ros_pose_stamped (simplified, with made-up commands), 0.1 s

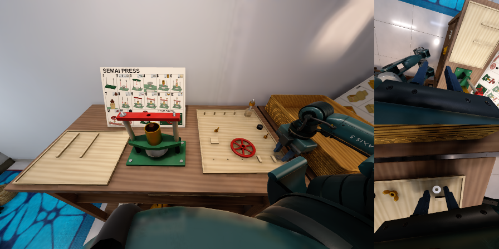R 223 -509 32, -1 0 -100, -97 24 1, 35. L 326 271 301, 0 0 -100, 91 -41 0, 42. Base. Head -24 42. Camera 106 -34 466, 68 -30 -67, -41 -91 0
right_pose: {position: {x: 0.2232, y: -0.5087, z: 0.0321}, orientation: {x: 0.615, y: -0.789, z: -0.002, w: 0.004}}
right_gripper: {position: 0.0346}
left_pose: {position: {x: 0.3262, y: 0.2706, z: 0.3006}, orientation: {x: 0.840, y: 0.543, z: 0.001, w: 0.001}}
left_gripper: {position: 0.0417}
base: {forward: 0.0000, left: 0.0000, turn_left: 0.000}
head: {pan: -0.417, tilt: 0.732}

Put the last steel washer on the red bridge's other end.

right_pose: {position: {x: 0.2235, y: -0.5093, z: 0.0196}, orientation: {x: 0.615, y: -0.789, z: -0.001, w: 0.004}}
left_pose: {position: {x: 0.3259, y: 0.2708, z: 0.3009}, orientation: {x: 0.840, y: 0.543, z: 0.001, w: 0.001}}
